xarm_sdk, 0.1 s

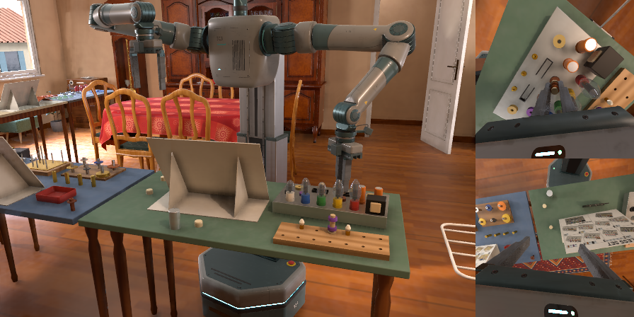R 512 -103 1235, 0 0 -100, 0 100 0, 128. L 287 584 895, 0 0 -100, 53 85 0, 21. Base. Camera 1523 1029 1394, -78 -56 -29, -58 81 -2
right.set_servo_cartesian([511.9, -103.3, 1235.5, -179.9, -0.1, 180.0])
right.set_gripper_position(850)
left.set_servo_cartesian([286.9, 583.6, 895.2, -179.8, 0.2, 147.8])
left.set_gripper_position(137)
base.move(0.0, 0.0, 0.0)

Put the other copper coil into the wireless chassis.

right.set_servo_cartesian([511.6, -103.4, 1235.5, -179.9, -0.1, 180.0])
left.set_servo_cartesian([286.9, 583.4, 883.4, -179.9, 0.2, 147.8])
left.set_gripper_position(0)
base.move(0.0, 0.1, 0.0)
